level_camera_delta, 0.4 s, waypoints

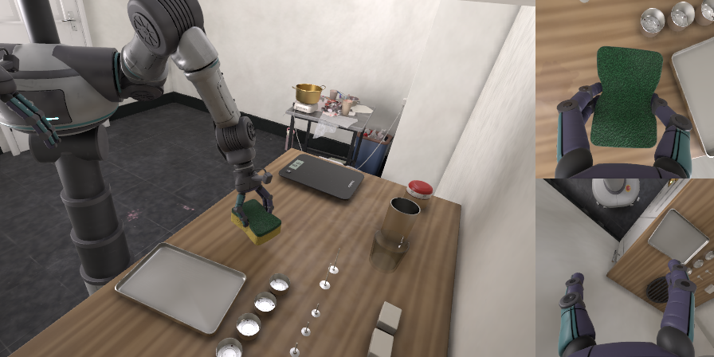R -321 189 351, 0 100 0, 97 0 23, 83, tips 0 -50 96, 8 49 97, -8 49 97. L 8 395 477, 30 89 -34, -75 0 -66, 45, tips 0 29 97, 8 -27 97, -8 -27 97. Camera 467, 4 53 84, 100 -8 0

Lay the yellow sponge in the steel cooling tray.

R500500500 L494500493500497500485t500493500i500506499m500505500
